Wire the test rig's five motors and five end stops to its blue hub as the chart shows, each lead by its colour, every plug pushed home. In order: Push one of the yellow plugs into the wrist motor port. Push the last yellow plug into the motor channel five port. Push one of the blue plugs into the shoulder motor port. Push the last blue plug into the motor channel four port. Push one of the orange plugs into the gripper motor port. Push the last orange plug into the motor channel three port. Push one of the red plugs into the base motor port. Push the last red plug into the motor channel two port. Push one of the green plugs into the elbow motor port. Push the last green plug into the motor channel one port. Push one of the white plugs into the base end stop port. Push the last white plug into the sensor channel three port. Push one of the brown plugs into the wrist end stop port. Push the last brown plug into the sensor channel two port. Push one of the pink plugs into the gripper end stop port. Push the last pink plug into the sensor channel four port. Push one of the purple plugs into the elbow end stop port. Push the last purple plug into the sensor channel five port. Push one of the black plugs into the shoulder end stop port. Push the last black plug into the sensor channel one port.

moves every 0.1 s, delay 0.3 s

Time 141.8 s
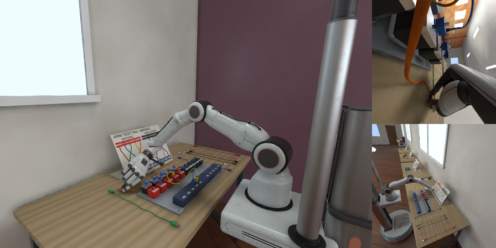C511 R421632463432570477522489403000t517552676i522583679m509562594r486558584l470558576e519527458

R521450498499502494500t507525492i503476491m500501498
R530443498498504489500
R538439498497506484500
R543441497497508480500
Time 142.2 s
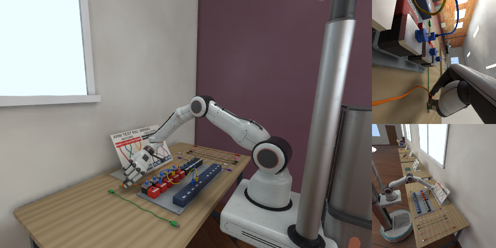C511 R424623463433571478521489403000t516551676i524580678m509563590r486559580l469559573e522519456

R548446496496509477500
R553454496495511474500
R558462497495513470500
R561473497495515465500t509525491i503477491r500501499
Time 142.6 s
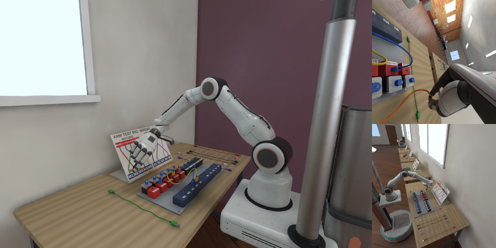C511 R440599461447583481508482402000t516550676i524580679m509564589r486560580l469559573e535498448

R562485496494516462500
R560500497493516460500
R558512499493516458500
R553526500492515458500
